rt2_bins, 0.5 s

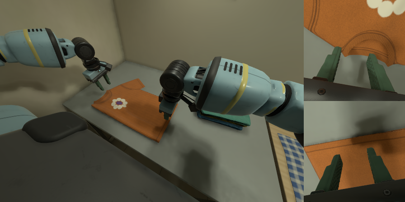R 465 95 877, 11 0 -99, -99 0 -11, 42. L 467 487 878, 11 0 -99, -99 -1 -11, 43. Base. Head 29 49. Camera 200 37 1253, 58 32 -75, 48 -88 0

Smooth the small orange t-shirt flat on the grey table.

0 168 128 108 127 147 128 157 168 126 108 128 147 128 154 128 128 128 128 128
